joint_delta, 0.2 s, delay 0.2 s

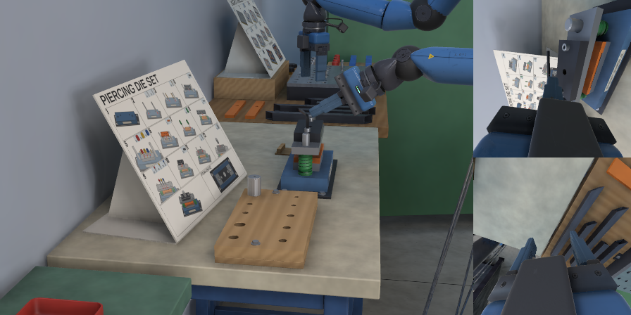R joints 3 28 75 0 -103 -54, 600 -241 157, 0 0 -100, 78 -62 0, 70. L joints -11 -32 120 -35 -35 -55, 422 226 162, 85 18 -50, -51 0 -86, 0. Torso joints 835. Base. Camera -98 1700 513, 42 -86 -28, -90 -44 -1

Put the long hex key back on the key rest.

R500501499500501500500 L432524491395400647519 B500500500
